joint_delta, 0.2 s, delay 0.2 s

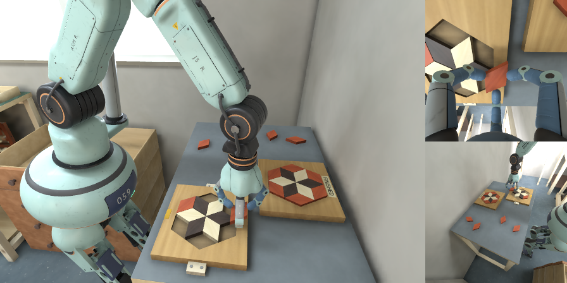R joints 6 25 111 2 36 12, 442 -46 52, 0 0 -100, 95 -32 0, 40, tips 0 -28 133, 24 15 133, -24 14 133. Torso joints 274. Base. Camera 522 -455 509, -28 80 -53, 95 32 -2

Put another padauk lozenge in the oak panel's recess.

R549498518512486449485t500503499i498498499m503497498 B500500500
